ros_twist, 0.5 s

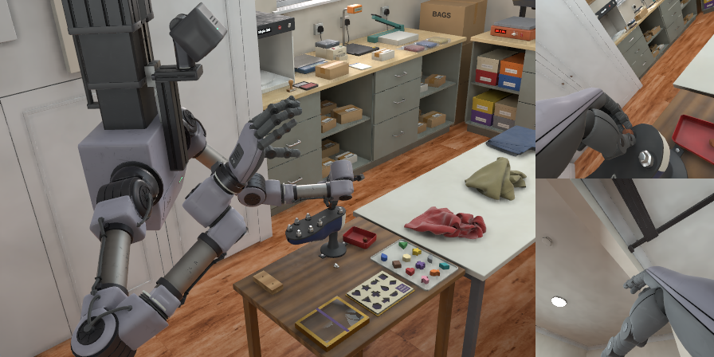R 429 -272 830, 91 40 9, 0 -23 97, 96, tips 15 -12 123, 26 105 124, 5 106 125, -16 106 122, -40 102 103. L 489 537 190, -2 4 -100, 46 -89 -5, 8, tips 17 -35 123, 21 -58 125, 5 -58 125, -12 -43 56, -28 -40 50. Base. Camera 514 -1243 1232, -13 88 -46, 99 11 -7

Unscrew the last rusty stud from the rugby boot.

right_twist: {linear: {x: 0.000, y: 0.000, z: 0.000}, angular: {x: 0.00, y: 0.00, z: 0.00}}
right_gripper: {position: 0.096}
right_thumb: {thumb_x: 0.000, thumb_y: 0.000, thumb_z: 0.000}
right_index: {index_x: 0.000, index_y: 0.000, index_z: 0.000}
right_middle: {middle_x: 0.000, middle_y: 0.000, middle_z: 0.000}
right_ring: {ring_x: 0.000, ring_y: 0.000, ring_z: 0.000}
right_little: {little_x: 0.000, little_y: 0.000, little_z: 0.000}
left_twist: {linear: {x: 0.001, y: 0.002, z: 0.000}, angular: {x: -0.04, y: -0.06, z: 1.22}}
left_gripper: {position: 0.000}
left_thumb: {thumb_x: -0.007, thumb_y: 0.037, thumb_z: 0.023}
left_index: {index_x: 0.002, index_y: -0.020, index_z: 0.010}
left_middle: {middle_x: 0.000, middle_y: -0.018, middle_z: 0.010}
left_ring: {ring_x: 0.000, ring_y: 0.000, ring_z: -0.002}
left_little: {little_x: 0.000, little_y: 0.000, little_z: 0.000}
cmd_vel: {linear: {x: 0.000, y: 0.000}, angular: {z: 0.000}}
